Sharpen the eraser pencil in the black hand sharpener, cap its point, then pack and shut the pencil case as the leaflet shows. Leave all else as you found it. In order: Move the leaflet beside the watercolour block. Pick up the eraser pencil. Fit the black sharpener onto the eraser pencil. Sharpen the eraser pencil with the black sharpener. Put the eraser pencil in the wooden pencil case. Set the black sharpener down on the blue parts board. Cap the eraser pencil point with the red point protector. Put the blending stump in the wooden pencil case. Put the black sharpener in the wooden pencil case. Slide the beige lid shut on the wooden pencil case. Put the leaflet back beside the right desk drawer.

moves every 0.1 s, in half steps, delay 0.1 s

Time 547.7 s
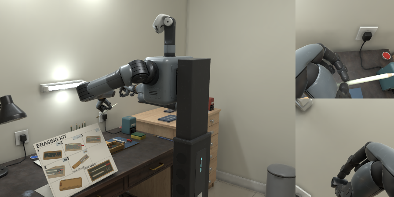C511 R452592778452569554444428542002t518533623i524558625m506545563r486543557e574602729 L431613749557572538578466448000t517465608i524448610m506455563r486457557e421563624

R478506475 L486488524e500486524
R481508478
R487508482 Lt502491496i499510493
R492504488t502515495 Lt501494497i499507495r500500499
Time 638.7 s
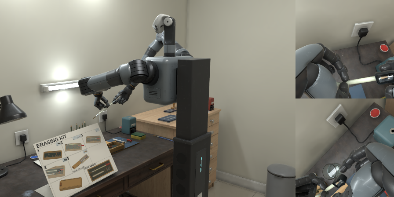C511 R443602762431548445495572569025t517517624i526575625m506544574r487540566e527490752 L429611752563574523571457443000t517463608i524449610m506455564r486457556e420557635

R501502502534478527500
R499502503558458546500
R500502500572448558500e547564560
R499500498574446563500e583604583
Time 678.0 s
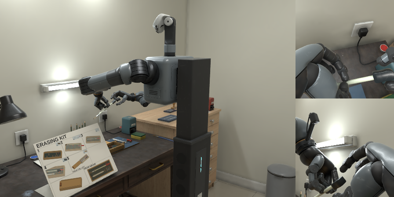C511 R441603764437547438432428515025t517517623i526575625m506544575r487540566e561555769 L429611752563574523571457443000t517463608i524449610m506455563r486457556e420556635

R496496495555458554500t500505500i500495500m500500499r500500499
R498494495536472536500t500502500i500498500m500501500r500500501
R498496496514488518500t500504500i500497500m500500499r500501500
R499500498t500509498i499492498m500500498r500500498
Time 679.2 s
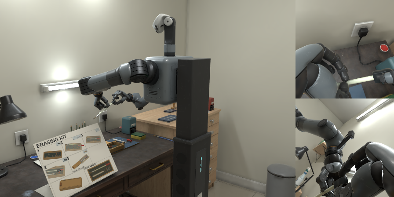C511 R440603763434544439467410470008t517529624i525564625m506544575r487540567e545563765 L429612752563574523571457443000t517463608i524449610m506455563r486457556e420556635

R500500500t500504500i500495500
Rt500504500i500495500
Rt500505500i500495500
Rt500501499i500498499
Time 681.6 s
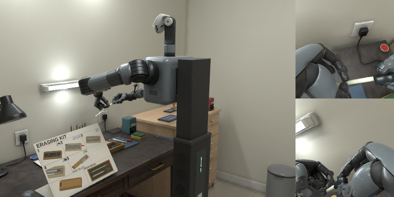C511 R440604762434544439430495571000t516537622i524555624m506545563r486543556e577579756 L429612751563574523571457444000t517463608i524449610m506455563r486457556e420557635

R499504498480512480500
R500502496462524464500
R502500495442538445500
R502500495431544434500
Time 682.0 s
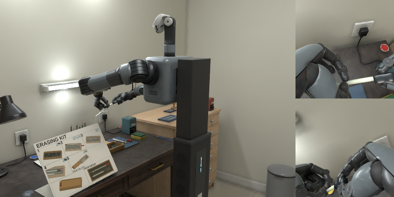C511 R441604762434543438444527579000t516537622i524555624m506545563r486543556e575586751 L429612752563574523571457444000t517463608i524449610m506455563r486457556e420557635

R498500495428546431500
R498500495427546430500e423476528
R498498495428546431500
R498500495428546431500
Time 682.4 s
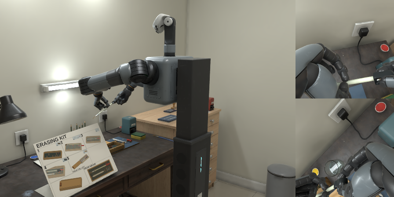C511 R441604762434543439499581558000t516537622i524554624m506545563r486543556e562585754 L429612751563574523571457444000t517463608i524449610m506455563r486457556e420556635

R499502494428544431500
R499500494450528452500
R498500495480510480500
hold
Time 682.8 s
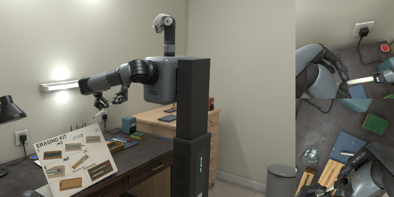C511 R441604761434544439544588516000t516537622i524554624m506545563r486543556e546580756 L428612751563574523571457444000t517463608i524449610m506455563r486457556e420556635

hold
R501500497502498504500
R499502498504496505500t503509498i499491496
R499502498507496506500t501503499i500497499
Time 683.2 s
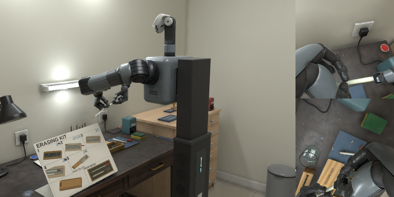C511 R441604762434544439543589517000t516536622i524554624m506545563r486543556e546580756 L429612751563574523571457444000t517463608i524449610m506455563r486457556e420556635

R499502498505496506500t500500499i500501500
R502500499504496505500t500499499i500502500
R502500499503496503500t500499500i500502500
R503500501503498503500t500498500i500503500
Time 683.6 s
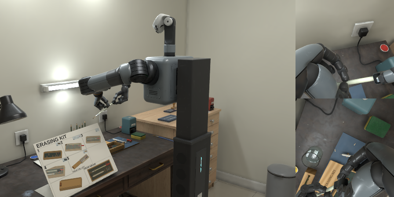C511 R441604762434544439539589522000t515534622i524555624m506545563r486543556e547580756 L429612752563574523571457443000t517463608i524449610m506455563r486457556e420556635

R503500503503498503500t501494501i501507501m500500502r500499502
R503498503504496505500t501486501i501513501m500499505r500499505
R503496503508494508500t501481501i501516501m500498507r500498506
R502496504526484524500t501486500m500499507r500498506
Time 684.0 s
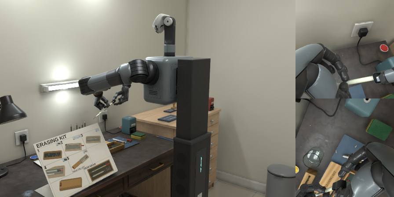C511 R442604762434544438536590525014t516524623i525566625m506544567r487542560e548580756 L429611752563574523571457443000t517463608i524449610m506455563r486457556e420556635

R501496502545472541500t501496500m500500506r500499505
R502498499558462555500t500502500e573518492
R503498501568456564500i500501500r500500502
R503500503572454569500m500500501
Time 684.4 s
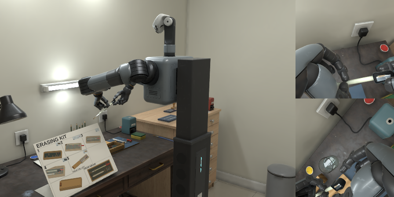C511 R442603762435544438497580560026t517516623i526575625m506544574r487540566e559583755 L429612752563574523570457443000t517463608i524449610m506455563r486457556e420557635

R502502504573452570500
R499502503573452570500e563508479
R499502503571456567500
R502500504553468551500
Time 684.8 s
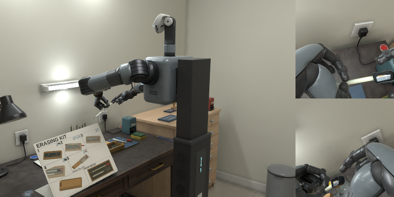C511 R442604763436545438441523577025t517517623i526575625m506544575r487540566e574586750 L429611752563574523571457443000t517463608i524449610m506455563r486457556e420556635

R502500504532480532500
R499500503521486523500 Lt508478489i499524474
R498500501521486521500
R500500504522486521500e495468524
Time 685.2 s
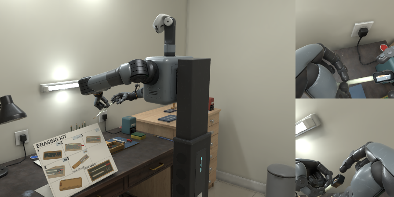C511 R442604763435544438428488568025t517517623i526575625m506544575r487540566e578580754 L429612752563574523571457443000t517463608i524449610m506455563r486457556e420556635

R500500504522488519500
R498498501526484524500e481576447
R500500500535476530500e458608411
R503500501541472539500e434598407
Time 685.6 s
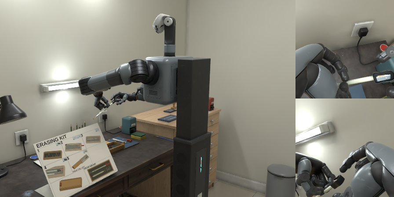C511 R441604764434544439425463554025t517517623i526575625m506544575r487540566e576584752 L429612752563574523571457443000t517463608i524449610m506455563r486457556e420557635

R502502504545470541500e418568425
R499504503554464548500
R496500500565458558500t500502500i500497500
R493494499564458559500
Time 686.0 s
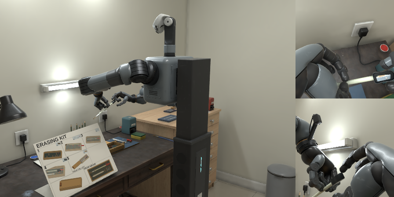C511 R441604764434544439436424514025t517517623i526575625m506544575r487540566e559599737 L429611751563574523571457443000t517463608i524449610m506455563r486457556e420557635

R495492498552464549500t500508499i499492498m500500498r500500499
R497492499533478529500t500500501i500499500m500501500r500500501
Rt500500501m500500501r500500501
R500498500504498500500
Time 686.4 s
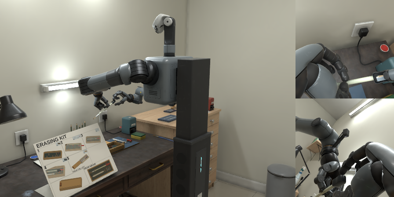C511 R441602764433543439464410476019t517521624i526570625m506544574r487540567e543593742 L429612752563574523571457443000t517463608i524449610m506455563r486457556e420557635

hold
hold
hold
R498498495507498501500t500507500i499494500
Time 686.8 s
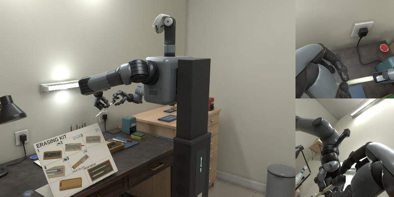C511 R441602764434544439463410475020t517520624i526572625m506544575r487540567e543592743 L429612752563574523571457443000t517463608i524449610m506455563r486457556e420557635

R496494491514496502500
R498494495512496501500t500507500i499494500
Rt500506500i499494500
Rt500506500i499494500
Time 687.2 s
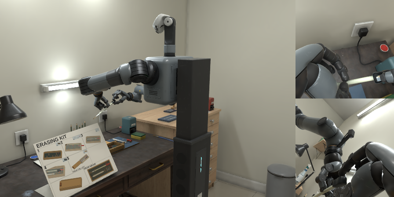C511 R440602763435547441465412468010t517528624i525565625m506544575r487540567e542592743 L429611752563574523571457443000t517463608i524449610m506455563r486457556e420557635

Rt500506500i499494500
Rt500506499i499494499
Rt500506499i499493499
Rt500506500
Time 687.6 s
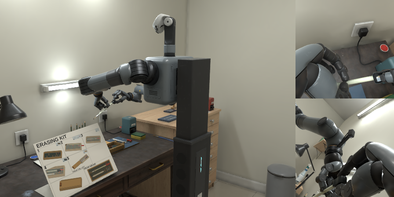C511 R440602763435547441465412468000t517535624i524557625m506544575r487540567e542592743 L429612752563574523571457443000t517463608i524449610m506455563r486457556e420557635

Rt500501500i500498500
Rt501506498i499495498m500500499r500500499
Rt502512495i499489495m500500497r500500497
Rt503516494i499486493
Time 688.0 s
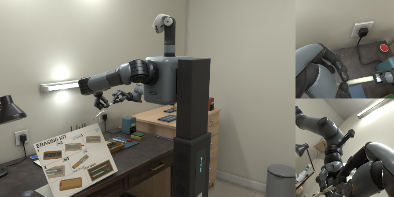C511 R440602763435547441465412468000t516536624i524555625m506544575r487540567e542592743 L429612752563574523571457443000t517463608i524449610m506455563r486457556e420557635

R499500498i499487494m500500497r500500497
R496504495t504515495i499487495m500500497r500500497
R492508492493506494500m500500497r500500497
R496508495467524471500t504512496i499489496m500500497r500500497
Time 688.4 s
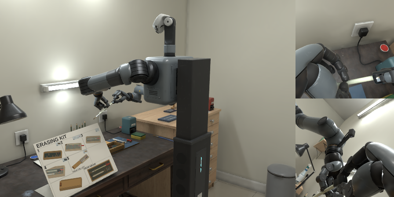C511 R439602762435547441464412469000t515538623i524554624m506544570r487540562e542592743 L429612751563574523571457444000t517463608i524449610m506455563r486457556e420557635

R501510497441540447500t504514495i499488495m500500497r500500497
R505508498431548439500t505515495i499487494m500500497e600534469
R505502498434550440500m500500497r500501498e611502503
R503500497449538455500m500500497r500501498e594472535
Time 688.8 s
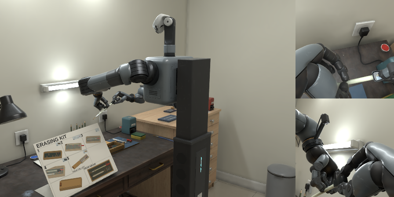C511 R440603762436548440431430519000t515538623i524554624m506544567r487540559e556598738 L428612751563574523571457444000t517463608i524448610m506455563r486457556e420557635

R499502494465526470500e567458547
R498504495472520475500e549450550
R498504495474518476500m500501499r500501499
R498502495475518478500e527438551
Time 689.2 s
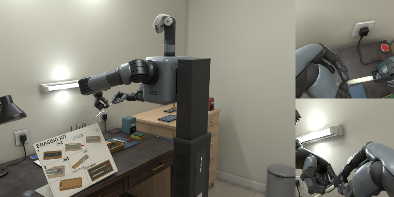C511 R440604762435547440424458549000t514538623i524553624m506544564r487541557e572590747 L428612751563574523571457444000t517463608i524448610m506455563r486457556e420557635

R499502494475518478500
R501502493476516480500e514458531
R501500493476516480500
R499502494478516479500
